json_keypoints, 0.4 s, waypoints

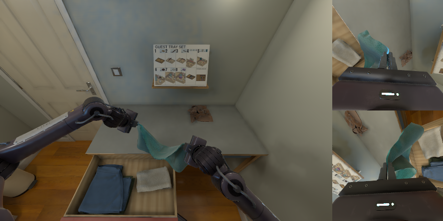R 416 -105 1132, 65 12 -75, -73 38 -57, 3. L 559 176 1133, 55 -17 -82, 72 -39 57, 4. Base. Head 0 43. Camera 138 1 1630, 73 0 -68, 0 -100 0
{"right": {"points": [337.9, -119.4, 1221.7, 424.4, -108.9, 1138.3, 407.9, -100.2, 1125.4]}, "left": {"points": [493.1, 196.7, 1231.3, 567.9, 171.0, 1140.3, 550.4, 180.4, 1126.4]}, "base": [0.0, 0.0, 0.000], "head": [0.001, 0.750]}

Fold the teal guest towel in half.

{"right": {"points": [337.7, -119.3, 1221.8, 423.2, -108.4, 1137.7, 408.7, -100.7, 1126.3]}, "left": {"points": [493.0, 196.7, 1231.4, 566.3, 171.8, 1139.2, 551.8, 179.5, 1127.8]}, "base": [-0.1, 0.1, 0.000]}
